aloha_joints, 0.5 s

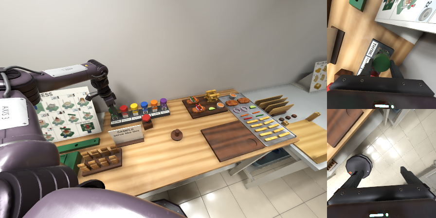R joints 6 130 -15 105 -72 37 103, 362 -507 268, 0 0 -100, 0 -100 0, 110. L joints 115 62 -133 70 -74 18 -116, 496 520 110, 0 0 -100, 52 85 0, 47. Torso joints 765. Base. Head 20 44. Camera 131 27 620, 67 25 -70, 34 -94 0
[2.007, 1.090, -2.322, 1.220, -1.295, 0.311, -2.025, 0.42, 0.108, 2.273, -0.255, 1.828, -1.255, 0.644, 1.802, 1.00, 0.765, 0.000, 0.000, 0.000, 0.352, 0.775]

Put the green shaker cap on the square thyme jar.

[2.022, 1.094, -2.346, 1.230, -1.281, 0.312, -2.816, 0.38, 0.108, 2.273, -0.254, 1.829, -1.255, 0.643, 1.803, 1.00, 0.766, 0.000, 0.000, 0.000, 0.351, 0.775]
